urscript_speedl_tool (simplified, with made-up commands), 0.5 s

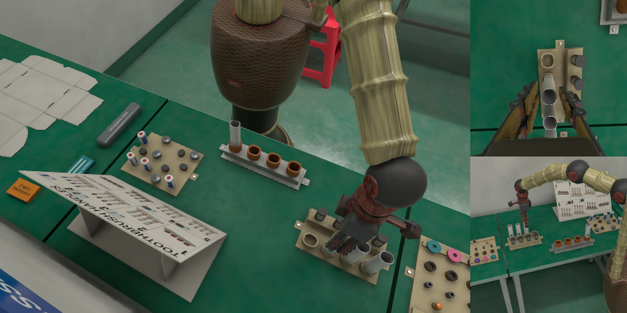R 235 661 204, 0 100 0, 46 0 89, 38. Base. Camera 787, -1 84 55, 100 2 0

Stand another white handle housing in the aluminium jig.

speedl(in_tool([0.000, 0.001, 0.007, 0.00, 0.00, 0.00]), a=5)
rq_move(231)
set_base([0.000, 0.000, 0.000])
